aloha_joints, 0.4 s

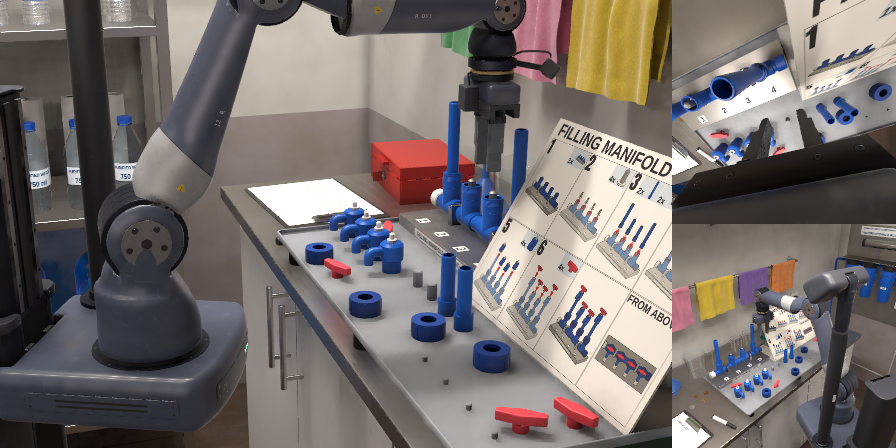R joints -24 34 58 0 89 5, 528 209 245, 0 0 -100, 33 -94 0, 38. Torso joints 532. Base. Camera 474 -1126 580, -12 94 -31, 99 13 -1
[-0.419, 0.589, 1.005, 0.001, 1.549, 0.081, 0.34, 0.532, 0.000, 0.000, 0.000]

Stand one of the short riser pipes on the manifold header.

[-0.287, 0.452, 1.371, 0.001, 1.320, -0.149, 0.34, 0.532, 0.000, 0.000, 0.000]
